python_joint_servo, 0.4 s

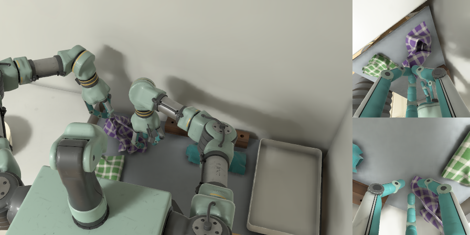R joints 72 0 -81 70 106 -112 16, 525 59 59, 0 0 -100, 2 100 0, 32, tips 0 -24 146, 21 12 147, -21 12 147. L joints 93 41 -105 86 -99 79 18, 555 206 122, 0 -24 -97, 100 -3 1, 0, tips 0 9 144, 2 -5 142, -7 -1 143. Torso joints 385. Camera -302 -239 1205, 63 15 -76, 24 -97 0
right.servo_j([1.255, 0.007, -1.416, 1.226, 1.851, -1.953, 0.278])
right.gripper.move(0.032)
right.move_thumb(0.000, -0.024, 0.146)
right.move_index(0.021, 0.012, 0.147)
right.move_middle(-0.021, 0.012, 0.147)
left.servo_j([1.622, 0.709, -1.838, 1.507, -1.724, 1.379, 0.308])
left.gripper.move(0.000)
left.move_thumb(0.000, 0.009, 0.144)
left.move_index(0.002, -0.005, 0.142)
left.move_middle(-0.007, -0.001, 0.143)
torso.move(0.385)

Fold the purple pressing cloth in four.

right.servo_j([1.237, -0.017, -1.417, 1.181, 1.819, -1.930, 0.261])
right.gripper.move(0.030)
right.move_thumb(0.000, -0.023, 0.146)
right.move_index(0.020, 0.011, 0.146)
right.move_middle(-0.020, 0.011, 0.146)
left.gripper.move(0.019)
left.move_thumb(0.000, -0.011, 0.131)
left.move_index(-0.019, 0.011, 0.123)
left.move_middle(0.018, 0.010, 0.123)
